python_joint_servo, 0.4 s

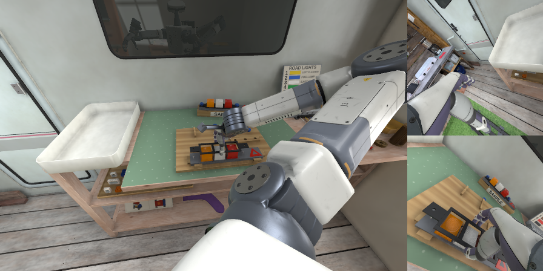R joints 45 123 -73 136 46 -52 94, 296 -539 89, 0 0 -100, 62 -79 0, 60, tips 15 9 125, 24 83 125, 6 84 125, -10 43 56, -22 42 51. L joints 89 14 -68 86 53 -97 62, 625 2 258, 0 0 -100, -100 0 0, 96, tips 15 12 123, 21 -106 124, 4 -106 125, -13 -107 122, -28 -104 102. Torso joints 648. Base. Head -59 39. Camera 95 -74 552, 40 -67 -63, -86 -52 0
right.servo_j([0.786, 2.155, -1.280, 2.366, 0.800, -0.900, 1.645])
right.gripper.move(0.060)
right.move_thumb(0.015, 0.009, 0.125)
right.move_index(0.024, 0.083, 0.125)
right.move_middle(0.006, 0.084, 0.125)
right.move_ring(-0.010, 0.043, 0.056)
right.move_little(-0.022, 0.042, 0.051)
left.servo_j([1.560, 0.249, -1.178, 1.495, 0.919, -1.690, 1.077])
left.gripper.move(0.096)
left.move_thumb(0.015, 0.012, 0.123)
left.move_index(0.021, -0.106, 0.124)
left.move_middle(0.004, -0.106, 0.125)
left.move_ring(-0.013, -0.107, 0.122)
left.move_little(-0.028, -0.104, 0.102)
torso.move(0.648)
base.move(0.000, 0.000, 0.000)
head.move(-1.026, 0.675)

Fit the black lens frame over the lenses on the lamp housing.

right.servo_j([0.783, 2.146, -1.282, 2.363, 0.794, -0.905, 1.647])
right.gripper.move(0.045)
right.move_thumb(0.016, 0.024, 0.124)
right.move_index(0.024, 0.075, 0.125)
right.move_middle(0.006, 0.076, 0.124)
right.move_ring(-0.010, 0.043, 0.055)
